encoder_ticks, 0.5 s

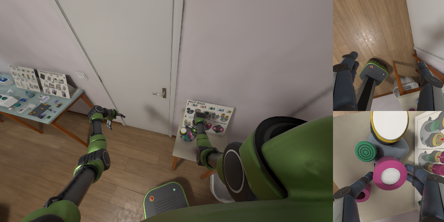R joints 26 16 63 7 -110 13, 472 -397 890, 11 -8 -99, 78 -61 13, 65, tips 0 -39 144, 12 43 146, -12 43 146. L joints 6 35 56 38 -71 110, 717 221 1031, 5 0 -100, 55 -84 3, 126, tips 0 75 145, 12 -74 147, -12 -74 147. Torso joints 833. Base. Camera 107 -23 1833, 59 -19 -79, -30 -95 0
2338,2226,2770,2128,792,2195,65,0,-39,144,12,43,146,-12,43,146,2115,2443,2681,2476,1240,3300,126,0,75,145,12,-74,147,-12,-74,147,833,0,0,2048

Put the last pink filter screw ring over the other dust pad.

2344,2130,2951,2143,814,2221,77,0,-48,145,12,46,146,-12,47,146,2115,2443,2681,2476,1240,3300,126,0,75,145,12,-74,147,-12,-74,147,833,0,0,2048
